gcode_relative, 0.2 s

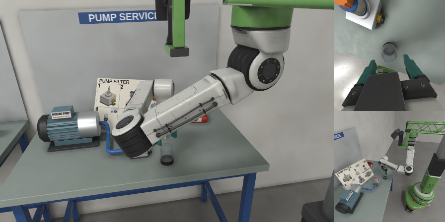R 622 200 970, 0 0 -100, 56 -83 0, 78. Base. Camera -266 331 1508, 90 -14 -42, -16 -99 -3

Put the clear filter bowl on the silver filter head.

G91 G1 X-0.6 Y0.0 Z-0.1 A0.0 B-0.1 C0.4 S77.7
